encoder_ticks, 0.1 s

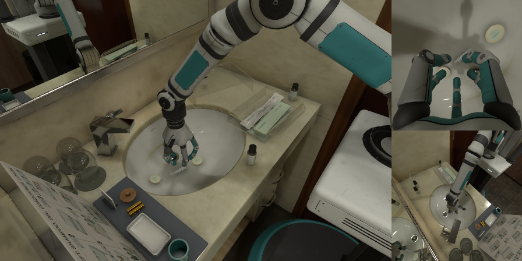R joints -15 54 90 6 41 36, 600 159 733, -9 4 -100, 89 -44 -10, 47, tips 0 -32 146, 30 -10 146, 19 25 146, -18 26 146, -31 -10 146. Torso joints 643. Base. Camera 149 565 1416, 50 -54 -68, -76 -65 -4
1881,2660,3071,2114,2510,2463,47,0,-32,146,30,-10,146,19,25,146,-18,26,146,-31,-10,146,643,0,0,2048

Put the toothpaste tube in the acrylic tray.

1875,2678,3060,2106,2500,2474,48,0,-32,146,30,-10,146,19,26,146,-18,25,146,-31,-10,146,643,0,0,2048
